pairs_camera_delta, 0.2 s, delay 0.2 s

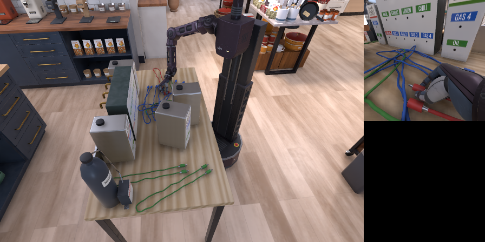R -137 -220 1563, 18 98 9, -95 20 -24, 4, tips 16 27 105, 14 49 106, 5 36 61, -8 34 54, -18 33 49. Base. Camera 1830, 0 -70 -71

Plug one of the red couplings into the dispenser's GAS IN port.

position x=+1 y=-5 z=-8 rotation rx=+0.3 ry=+0.1 rz=-0.2 grip=-4 thumb thumb_x=+2 thumb_y=+34 thumb_z=-16 index index_x=+7 index_y=-35 index_z=-19 middle middle_x=+0 middle_y=+0 middle_z=-4 ring ring_x=+0 ring_y=+0 ring_z=-3 little little_x=+0 little_y=+0 little_z=-3 | base forward=+0 left=+0 turn_left=+0.0
